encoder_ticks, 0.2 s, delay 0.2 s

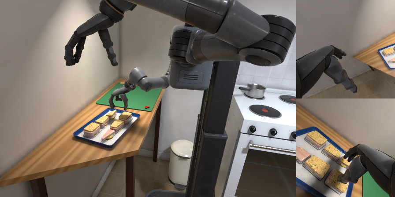R joints 1 30 -57 129 -18 -93 73, 391 -77 99, -1 1 -100, 98 -22 -1, 59, tips 16 9 124, 27 84 125, 6 84 125, -13 40 67. L joints 98 144 -78 129 -69 70 -172, 361 365 464, -1 0 -100, -100 0 1, 96, tips 17 13 122, 29 -106 123, 6 -107 125, -18 -107 121. Torso joints 812. Base. Camera 158 932 603, 6 -92 -40, -99 -9 5
2063,2390,1398,3512,1842,990,2876,59,16,9,124,27,84,125,6,84,125,-13,40,67,3168,3689,1163,3511,1263,2847,87,96,17,13,122,29,-106,123,6,-107,125,-18,-107,121,812,0,0,2048

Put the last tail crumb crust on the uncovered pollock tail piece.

2062,2391,1397,3513,1841,990,2876,61,16,-1,124,28,96,126,6,58,111,-13,40,66,3169,3692,1163,3512,1264,2847,86,96,17,13,122,29,-106,123,6,-107,125,-18,-107,121,812,0,0,2048
